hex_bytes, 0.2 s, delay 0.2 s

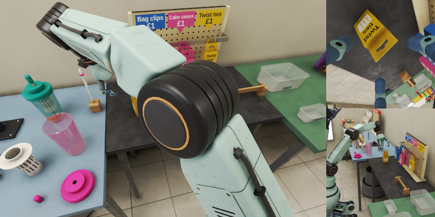R -142 349 459, 34 88 33, 69 -47 56, 82, tips 0 -49 147, 43 24 146, -43 24 147. Base. Camera 517, 0 72 69, 100 0 0

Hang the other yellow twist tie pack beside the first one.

7FA7C68738307978A56C7800800800800800800800800800800800800
